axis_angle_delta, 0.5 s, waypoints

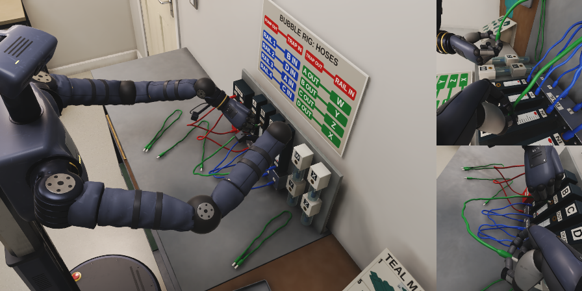R 623 -170 219, -23 -19 -95, 33 91 -26, 0, tips 18 36 106, 19 56 108, 6 45 63, -10 43 56, -22 42 51. L 710 6 233, 73 0 -68, -1 100 0, 0, tips 16 -36 124, 16 -56 125, 7 -45 63, -10 -43 56, -22 -42 51. Base. Camera 170 -858 1157, 30 64 -71, 90 -43 0

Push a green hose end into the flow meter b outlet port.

right position: 0.0 0.0 0.0; thumb: 0.2 1.4 -0.8; index: 0.3 -1.4 -0.8; middle: 0.0 0.0 0.0; ring: 0.0 0.0 0.0; little: 0.0 0.0 0.0
left position: 0.6 0.0 0.0; gripper: 0.0; thumb: 0.3 -2.7 -1.2; index: 0.6 2.7 -1.5; middle: 0.0 0.0 0.0; ring: 0.0 0.0 0.0; little: 0.1 0.1 0.1
base: 0.0 0.0 0.0
